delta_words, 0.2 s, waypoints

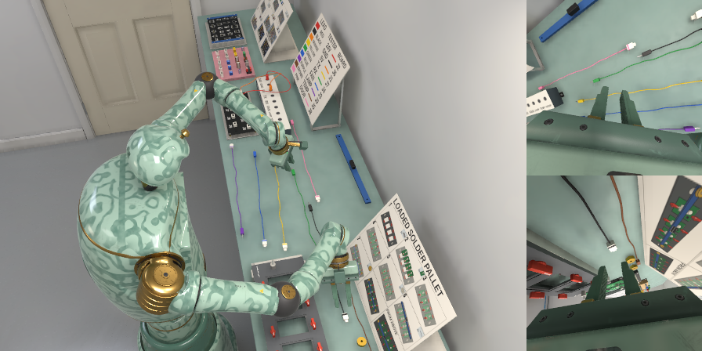R 175 1379 755, 11 78 -62, 99 -13 1, 26. L 32 1277 1246, 25 94 24, -39 32 -86, 22. Base. Camera 1448, -4 73 68, 100 5 0

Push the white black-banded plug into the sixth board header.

R right 3 down 22 away 14 tipnear 7 ccw 6 tipleft 4 L right 1 near 1 tipaway 0 B500500500
